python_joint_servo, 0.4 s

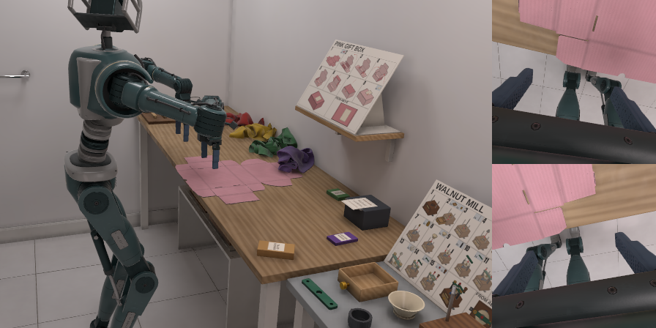R joints 76 51 -89 125 77 -87 73, 356 -175 960, 0 1 -100, 1 -100 -1, 110. L joints 76 51 -89 125 77 -86 74, 351 172 953, -1 -1 -100, -1 -100 1, 110. Torso joints 461. Base. Camera -234 -1836 1586, 38 86 -34, 92 -39 6
right.servo_j([1.332, 0.897, -1.550, 2.182, 1.351, -1.512, 1.279])
right.gripper.move(0.110)
left.servo_j([1.318, 0.890, -1.559, 2.179, 1.351, -1.501, 1.289])
left.gripper.move(0.110)
torso.move(0.461)
base.move(0.000, 0.000, 0.000)

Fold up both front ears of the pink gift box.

right.servo_j([1.332, 0.899, -1.550, 2.184, 1.351, -1.510, 1.278])
left.servo_j([1.318, 0.887, -1.559, 2.180, 1.350, -1.502, 1.292])
base.move(0.005, 0.023, 0.014)
